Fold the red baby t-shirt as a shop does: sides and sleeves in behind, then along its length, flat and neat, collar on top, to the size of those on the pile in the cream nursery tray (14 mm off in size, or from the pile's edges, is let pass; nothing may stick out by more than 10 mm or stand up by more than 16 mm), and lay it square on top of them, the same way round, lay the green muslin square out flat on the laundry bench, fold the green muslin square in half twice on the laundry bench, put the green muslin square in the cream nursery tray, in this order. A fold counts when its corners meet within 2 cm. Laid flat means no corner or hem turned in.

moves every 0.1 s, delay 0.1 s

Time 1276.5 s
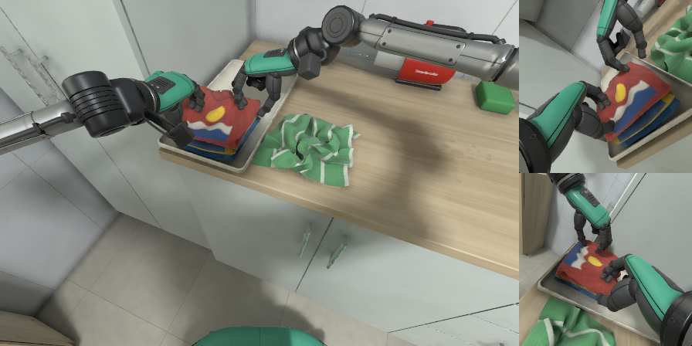C552 R495582360477597501411479540028t515525624i523569626m506569625r490541566l479539560e590536295 L462585356496592540456534417030t514475624i524430625m506430625r490460566l478460560e383550267 E500546

R497506501499500497500
R497505501498500496500
R497504501498500495500 Lt501503501
R497504501499500496500e493493504
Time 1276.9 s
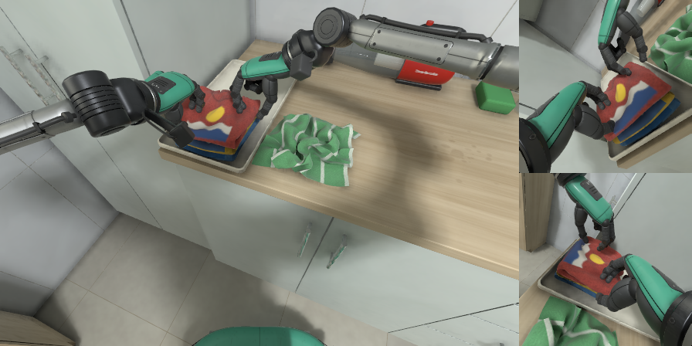C552 R494585360482598498410484540028t515525624i523569626m506569625r490541566l479539560e588536297 L462585356495592540456534417030t514475624i524430625m506430625r490460566l478460560e383550267 E500546

R497503501499500497500 Lt502503501
R497501502
R497500501 Lt502503501
R498500501 Lt502503501
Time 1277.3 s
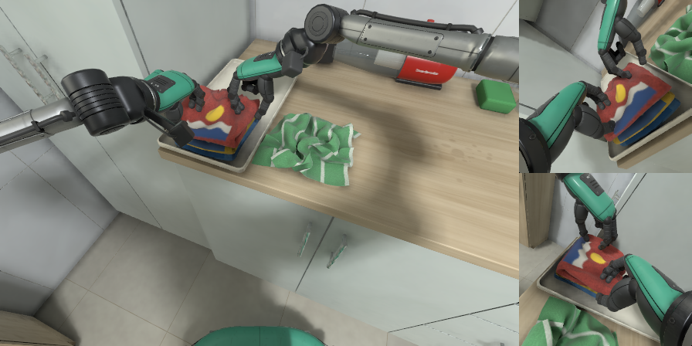C552 R493585361486599497409488540028t515525624i523569626m506568625r490541566l479539560e585534298 L462584356495592540456534417031t515476624i524430625m506430625r490460566l478460560e383550267 E500546

R498500501
R497500501 Lt502504500
R497500501i501500499m500501500
R497500501
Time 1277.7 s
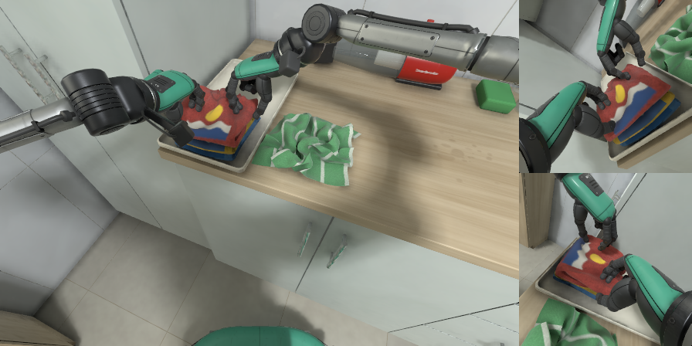C552 R492585361486599497409488540028t515525624i523569626m506568625r490541566l479539560e584534299 L462584356495592540456534417031t515476624i524430625m506430625r490460566l478460560e383550267 E500546

R497500501
R497500501m500502501
R497500501
R497500501i500501501
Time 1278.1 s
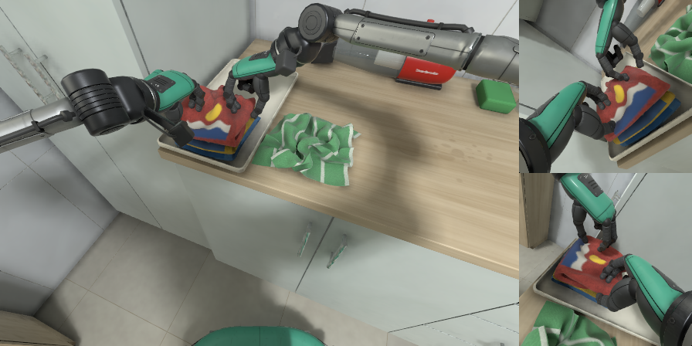C552 R491585362486599497409488540028t515525624i524568625m506569625r490541566l479539560e583534299 L462584356495592540456534417032t515477624i524430625m506430625r490460566l478460560e383550267 E500546

R497500501
R497500501
R497500501
R497500501i499501500
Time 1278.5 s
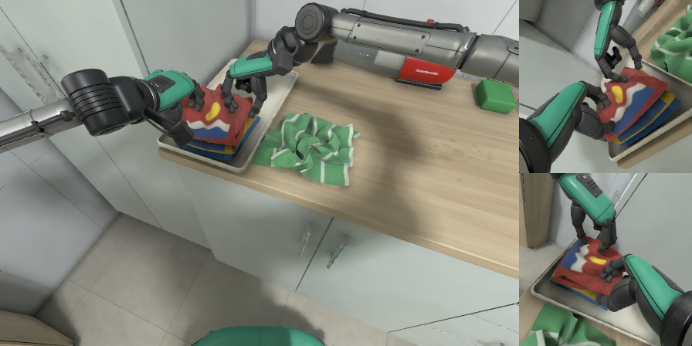C552 R490585362486599497409488540028t515525624i524569625m506569625r490541566l479539560e581534300 L462584356495592540456534417032t515477624i524430625m506430625r490460566l478460560e383550267 E500546

R497500501
R497500502 Lt501503501
R497500502
hold
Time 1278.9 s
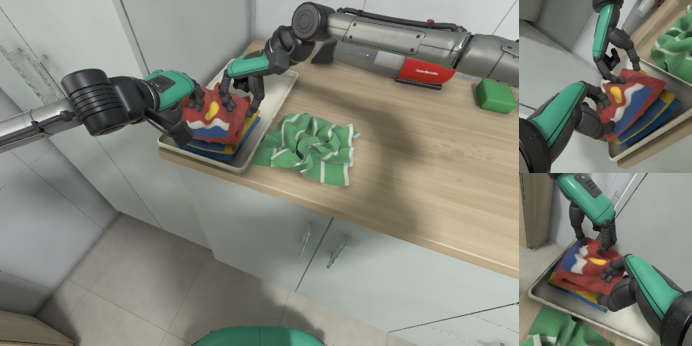C552 R489585363486599497409488540029t515525624i523569625m506569625r490541566l479539560e580534300 L462584356495592540456534417031t515476624i524430625m506430625r490460566l478460560e383550267 E500546

Lt501504501
hold
Ri501500500
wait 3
R500500499m499501500
R501500499
R502500499
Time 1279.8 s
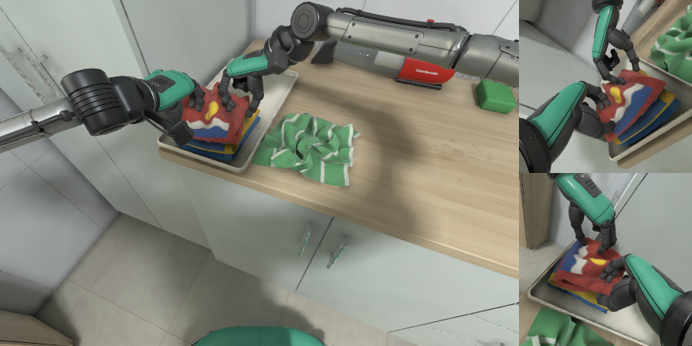C552 R488585363485599497409488540028t515525624i524569625m506569625r490541566l479539560e580534300 L462584356495592540456534417032t515477625i524430625m506430625r490460566l478460560e383550267 E500546

R502500499m500501500
R503500499
R503500498m501500500 Lt501504500
R502500498
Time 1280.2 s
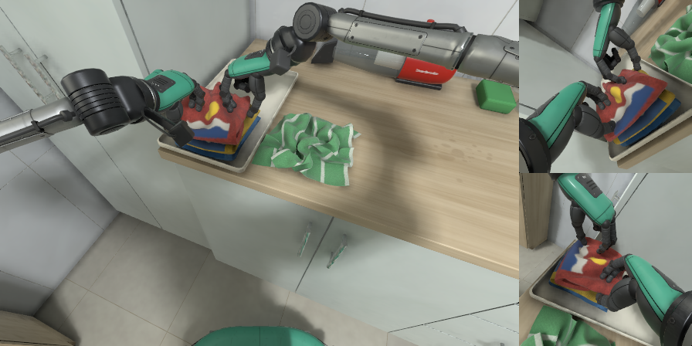C552 R489585362485599497409488540029t515525624i524569625m506570625r490541566l479539560e581534300 L462584356495592540456534417032t515477625i524430625m506430625r490460566l478460560e383550267 E500546

R502500499m501499500
R502500499m500499500
R502500498
R503500498
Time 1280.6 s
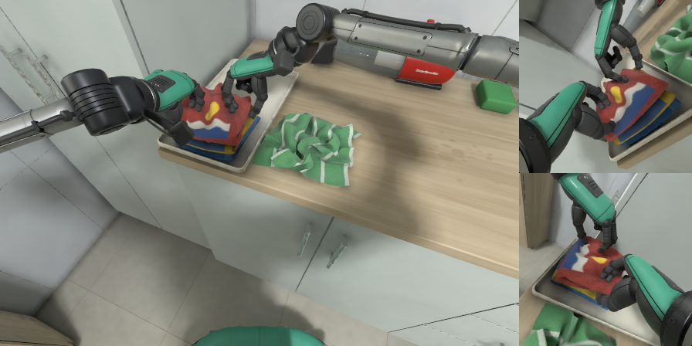C552 R490585362485599497409488540029t515525624i524569625m507569625r490541566l479539560e582534299 L462584356495592540456534417032t515477624i524430625m506430625r490460566l478460560e383550267 E500546

R503500499
R502500499
R502500498
R502500498
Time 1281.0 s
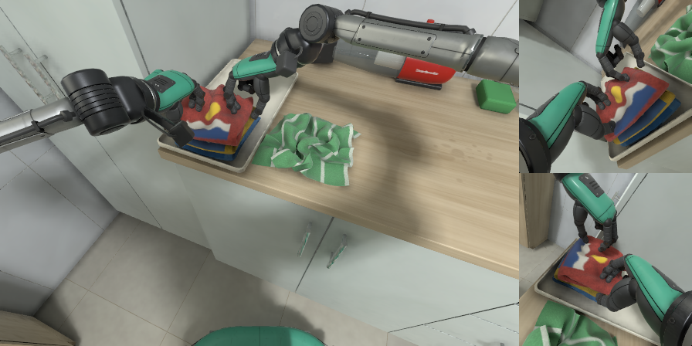C552 R491585361485599497409488540029t515525624i524569625m506569625r490541566l479539560e583534299 L462584356495592540456534417032t515477624i524430625m506430625r490460566l478460560e383550267 E500546

R502500499 Lt501503501
R502500499
R502500499
R502500499
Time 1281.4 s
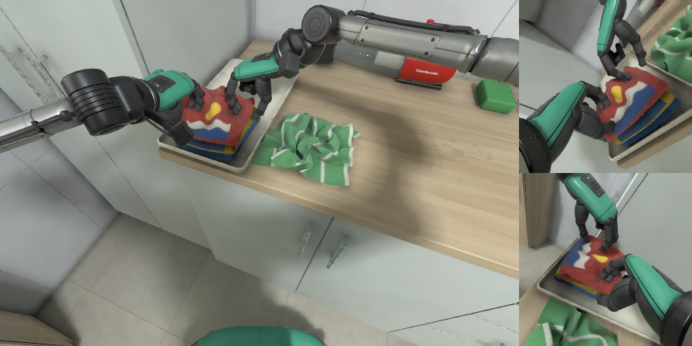C552 R492585360486599497409488540029t515525624i524569625m506569625r490541566l479539560e584534298 L462584356495592540456534417032t515477624i524430625m506430625r490460566l478460560e383550267 E500546

hold
hold
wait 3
R501500499
hold
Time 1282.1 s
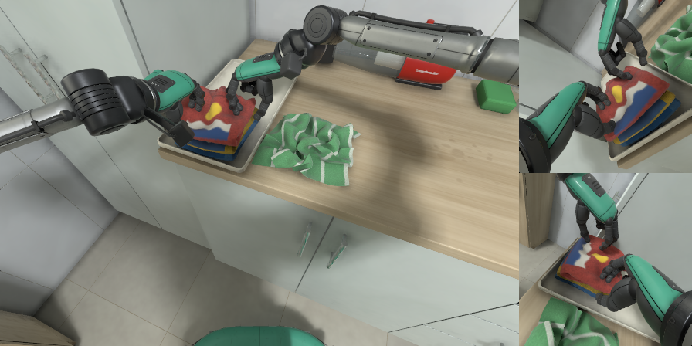C552 R493585360486599497409488540029t515525624i524569625m506569625r490541566l479539560e585534298 L462584356495592540456534417031t515476625i524430625m506430625r490460566l478460560e383550267 E500546

R502500499
hold
R501499499 Lt502504500
R501499498
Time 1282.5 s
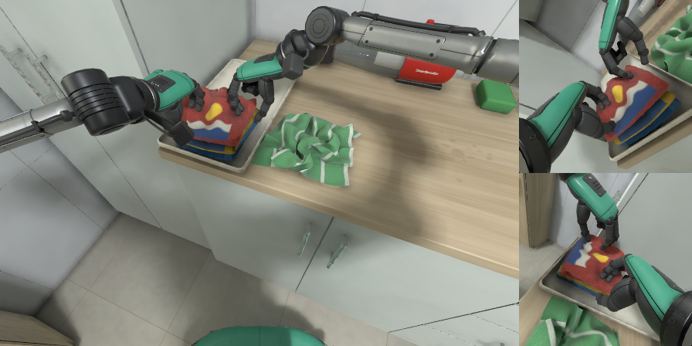C552 R493585360486599497409488540029t515525624i524569625m506569625r490541566l479539560e586534298 L462584356495592540456534417031t515476625i524430625m506430625r490460566l478460560e383550267 E500546

R502500499
R502500499
R502500499 Lt501503500
R501500499
